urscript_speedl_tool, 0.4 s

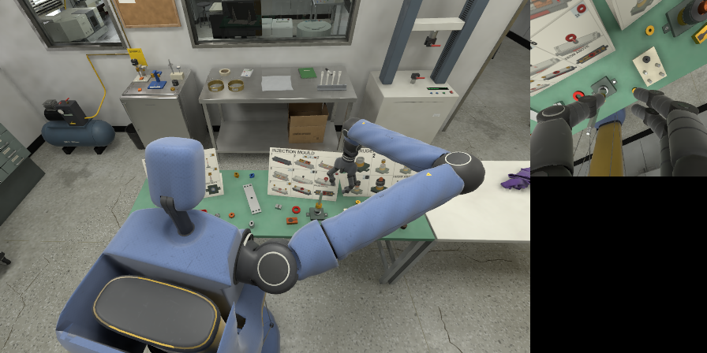R 352 998 820, -6 99 -10, 78 -1 -63, 46, tips 0 -35 176, 15 34 178, -15 33 178. Base. Camera 2012, -3 74 67, 100 3 0

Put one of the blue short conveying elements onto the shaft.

speedl(in_tool([0.160, 0.169, 0.046, 0.02, 0.07, 0.14]), a=5)
rq_move(178)
set_thumb([0.000, 0.000, 0.000])
set_index([0.000, 0.000, 0.000])
set_middle([0.000, 0.000, 0.000])
set_base([0.000, 0.000, 0.000])
